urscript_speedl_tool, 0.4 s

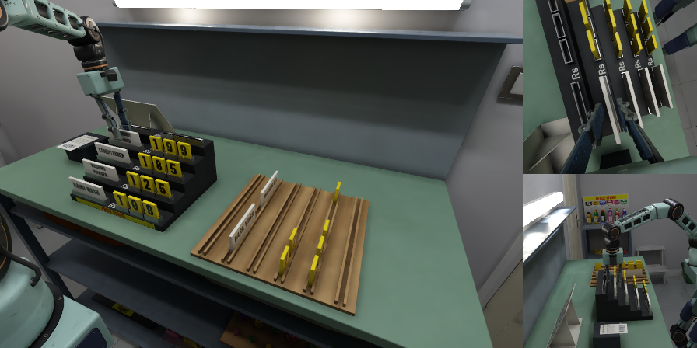R -438 333 779, 15 99 -7, -40 -1 -92, 30. Base. Camera 505, 0 53 85, 100 -1 0

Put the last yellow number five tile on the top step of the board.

speedl(in_tool([0.010, 0.000, -0.039, 0.00, 0.00, -0.01]), a=5)
rq_move(200)
set_base([0.000, 0.000, 0.000])
